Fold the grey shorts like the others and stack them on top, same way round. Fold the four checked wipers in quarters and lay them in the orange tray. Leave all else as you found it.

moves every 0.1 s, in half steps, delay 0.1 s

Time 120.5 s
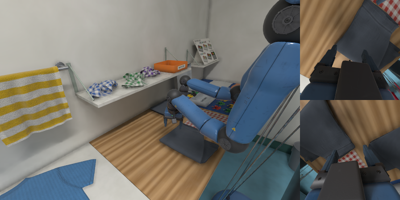C524 R542626467484598487455504589085e617579430 L524626428503597526594506468085e565584346

R485498460503470503504 L476498502493534498505
R485498459501472502500 L476498502494534500500
R485498459501474502503 L478500502496530499503
R486498464502476501500 L482500501496524499500
R490500472501482502500 L486498502496520499500
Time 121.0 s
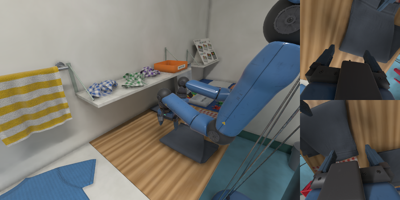C524 R538626456486598485432501573093e616579427 L517626429512598518580502440093e558582354

R493500481501488502500 L490498501498514499500
R497500488501492502500 L494500500498508499500
R498498494 L498500501500504500500
hold
hold
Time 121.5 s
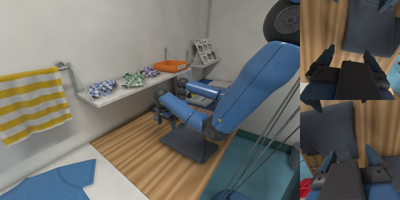C524 R537626452486598485426500567093e616579426 L516626429514598515574500432093e555580357

R500500500
L500500500
R500510500e500510500 L500510500e500510500
R500526500e500526500 L500526500e500526500
R502540499e500538500 L500540500e500538500
R500548500e500540500 L500546500e500540500
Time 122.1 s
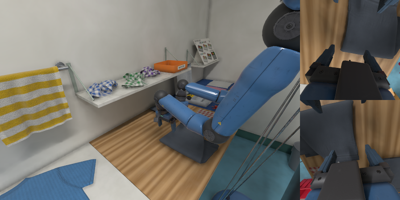C524 R536630452486598485426500567093e616582426 L516630429514598515574500433093e555583357

R500548500e500540500 L500546500e500540500
R500540500e500540500 L500542500e500540500
R502530499e498540501 L500532500e500540500
R500516500e498530501 L500516500e499530502
R500504500
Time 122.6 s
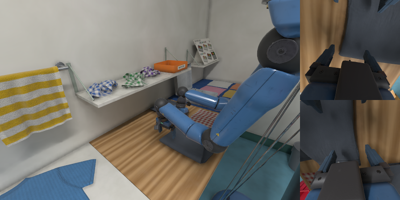C524 R537641452486598485426500567093e616593426 L516641429514598515574500433093e555594357

hold
hold
hold
R500502500499500498500
R500504500 L500504500498500499500
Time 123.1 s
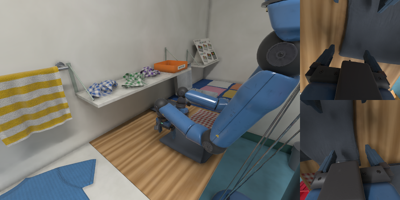C524 R537641452486598485426500567093e616595426 L516641429514598515574500433093e555595357

R499508498497500497500 L499508498497500497500
R499512498495500495500 L499510498497500495500
R500514500495500495500 L499516498495500495500
R499518498494500493500 L500518500492500494500
R501520498494500491500 L500520500492500492500
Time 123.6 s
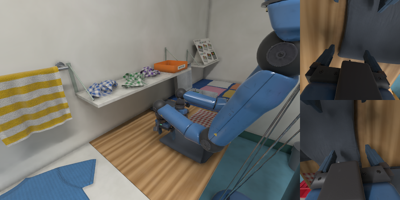C524 R536644452490598481426506567093e614594427 L515645429518598511574494433093e553595358

R502520499494500493500 L499520498494498493500
R500520500495500495500 L501520498497500495500
R499518498 L502518499
R502514499 L500516500
R502512499 L500512500
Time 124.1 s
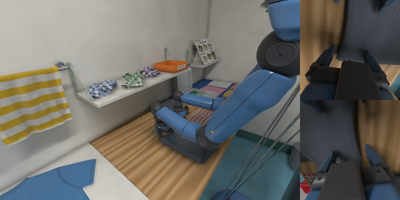C524 R536650452495597476426512567093e611592429 L515650429523597507573488433093e551593361

R500508500 L500508500
R500506500
L502502499
hold
hold
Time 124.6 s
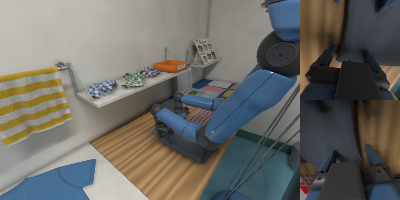C524 R537652452495597477426512567093e611592429 L515652429523597507573488433093e551593361

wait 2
R500500500 L500502500
R499504498
R499508498 L500502500
R499508498 L500504500
R499508498 L502504499
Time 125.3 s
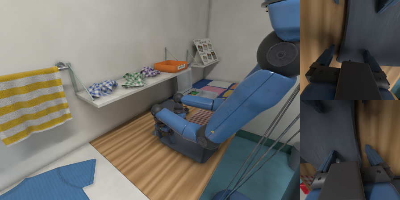C524 R536653451495597477426512567092e611592429 L515652429523597507573488433093e551593361

R499510498
L501504502
hold
L498504501
L498506501
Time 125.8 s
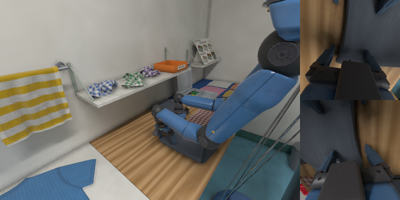C524 R536653451494597478427511567092e611592429 L516653429523597507573488433093e551593361

R501508496497500497496 L500506500498498501495
R503508495 L503506497498498499500
R504508493495500497489 L505506495497500497489
R508508492 L506506492
R510508489495498495483 L508506492497500497482
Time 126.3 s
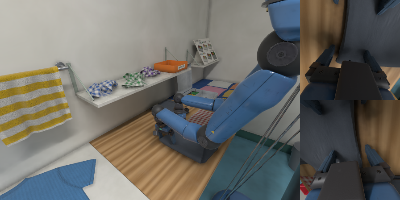C524 R536653451494597478427511567093e611592428 L516653429522597507574488434087e551593361

R511508489 L508504492
R513510486494500493476 L508504492497500495490
R513510486 L508504492497500495490
R513508486494498493481 L508504492497500497495
R511508489 L508504492497500497500
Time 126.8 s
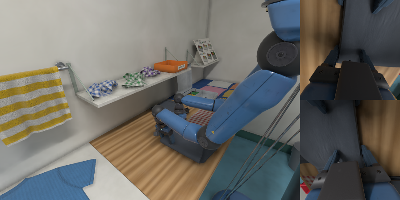C524 R538653450496597476427513567065e612593428 L517653427524597506574485434063e551593361

R511508489495500495490 L508502492497500497492
R511508489495500495490 L508504492497500497500
R511506489495500495494 L509502494497500497494
R511508489495500495500 L508504492
R512508491495500495493 L507504494498500499494
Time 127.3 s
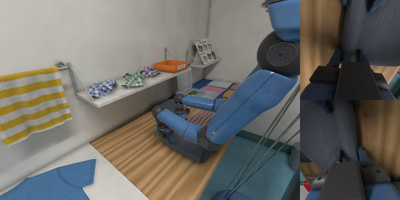C524 R539653449498597474427516567051e612593428 L519653426526596504573483434050e552594360

R511508489 L508504492
R511508489495500495493 L506504492497500497493
R511508489 L506504492
R510508491497500497493 L507504494498500499493
R511508489497500497500 L507504494498500499500
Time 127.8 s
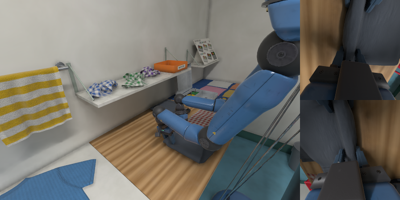C524 R541653447499596472427519566033e612593428 L521653425528596502573480434033e552594360

R510506491497500497493 L506504492499500498493
R510506491497500497500 L508504492499500496500
R509506494497500497492 L508506492497500497492
R509506494 L507506494
R507508494497500497490 L505504495498500499490
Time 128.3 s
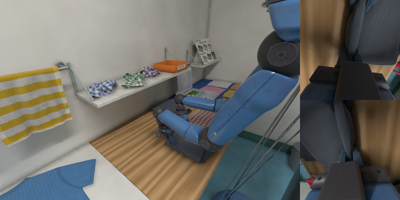C524 R542653445501596470428521566021e613594427 L522653423530595501572478435023e553594359

R505508495499500498490 L503506495498500499490
R505510497499500498492 L501508498500500500491
R504510499499500498492 L501506498500500500491
R504510499500500500493 L501506498500500500491
R504510499500500500493
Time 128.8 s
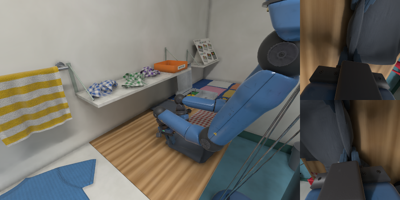C524 R542653445502595470428522566014e612593427 L523653423530595501572478435018e553594359

R504510499499500498493 L501506498500500500492
L501508498499500498492
L501508498499500498492
R506510498500500500500 L501506498
hold
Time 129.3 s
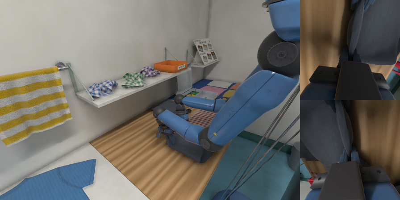C524 R542653445502595470428523566014e612593427 L523653423530595501572478435016e553594359

hold
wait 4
R505506497502500501500 L503502497501500502500
R505500497505500503500 L503496497503500503500
R507488496506500507500 L505486495506500507500
R509478495509500510500 L505474495509500512500
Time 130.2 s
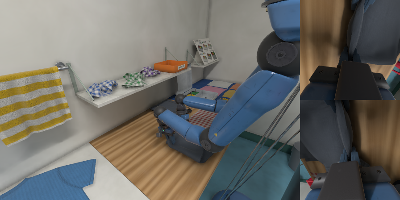C524 R543652445501596471428520566013e614594426 L523652423529596502573479434016e554595358

R507464496514500513500 L505460495512500515500
R507452494517500516500 L504450493515500517500
R507446494517500518500 L504446493517500518500
R505444497518500520500 L503444495517500518500
R502444499518500520500 L501444498517500518500
